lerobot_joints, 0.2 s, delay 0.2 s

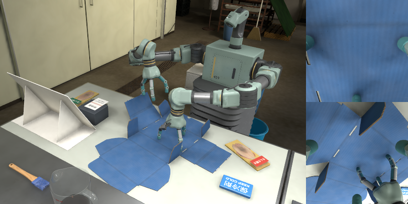R joints 80 49 -54 110 -128 132 101, 450 -220 166, 2 26 -96, -6 96 26, 124, tips 0 -70 146, 60 35 147, -61 35 147. L joints 92 5 -101 76 -114 96 -24, 532 -30 16, 0 -1 -100, 43 -90 1, 132, tips 0 73 147, 66 -37 145, -64 -38 146. Torso joints 260. Base. Camera 1427 499 803, -70 -52 -49, -61 79 4
{"right_j1.pos": 80.3, "right_j2.pos": 49.1, "right_j3.pos": -54.2, "right_j4.pos": 110.4, "right_j5.pos": -128.1, "right_j6.pos": 132.4, "right_j7.pos": 100.7, "right_grip.pos": 87, "right_thumb_x.pos": 0.0, "right_thumb_y.pos": -70.5, "right_thumb_z.pos": 146.5, "right_index_x.pos": 60.2, "right_index_y.pos": 34.9, "right_index_z.pos": 146.5, "right_middle_x.pos": -60.6, "right_middle_y.pos": 35.0, "right_middle_z.pos": 146.9, "left_j1.pos": 92.5, "left_j2.pos": 5.3, "left_j3.pos": -100.6, "left_j4.pos": 75.6, "left_j5.pos": -113.9, "left_j6.pos": 95.9, "left_j7.pos": -24.0, "left_grip.pos": 93, "left_thumb_x.pos": 0.0, "left_thumb_y.pos": 72.5, "left_thumb_z.pos": 146.9, "left_index_x.pos": 66.0, "left_index_y.pos": -36.6, "left_index_z.pos": 145.5, "left_middle_x.pos": -64.4, "left_middle_y.pos": -38.0, "left_middle_z.pos": 146.0, "t1.pos": 260.3, "forward.pos": 0.0, "left.pos": 0.0, "turn_left.pos": 0.0}

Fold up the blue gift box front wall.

{"right_j1.pos": 81.9, "right_j2.pos": 43.0, "right_j3.pos": -57.7, "right_j4.pos": 120.0, "right_j5.pos": -130.4, "right_j6.pos": 134.8, "right_j7.pos": 105.9, "right_grip.pos": 88, "right_thumb_x.pos": 0.0, "right_thumb_y.pos": -70.3, "right_thumb_z.pos": 146.5, "right_index_x.pos": 60.6, "right_index_y.pos": 35.0, "right_index_z.pos": 146.5, "right_middle_x.pos": -60.7, "right_middle_y.pos": 34.9, "right_middle_z.pos": 146.7, "left_j1.pos": 90.9, "left_j2.pos": 5.4, "left_j3.pos": -101.1, "left_j4.pos": 75.7, "left_j5.pos": -114.7, "left_j6.pos": 94.8, "left_j7.pos": -22.7, "left_grip.pos": 82, "left_thumb_x.pos": 0.0, "left_thumb_y.pos": 70.5, "left_thumb_z.pos": 147.6, "left_index_x.pos": 59.1, "left_index_y.pos": -34.5, "left_index_z.pos": 147.6, "left_middle_x.pos": -60.3, "left_middle_y.pos": -35.0, "left_middle_z.pos": 147.9, "t1.pos": 259.8, "forward.pos": 0.0, "left.pos": 0.0, "turn_left.pos": 0.0}
